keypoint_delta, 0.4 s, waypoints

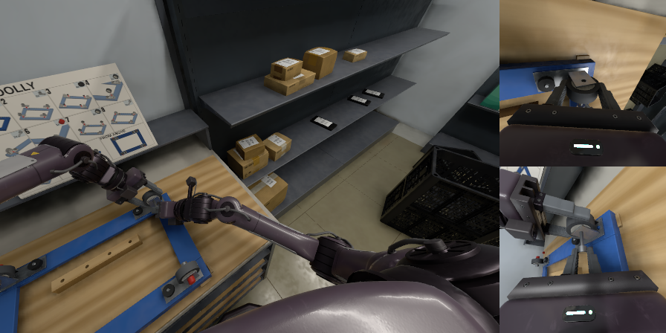R -305 561 312, -84 48 25, 54 74 40, 16. L -347 559 361, 40 90 13, 73 -41 55, 59. Base. Camera 642, 0 74 68, 100 0 0

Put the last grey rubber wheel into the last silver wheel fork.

R493500510509512506491488493 L500500500492503495507495506 B500500500
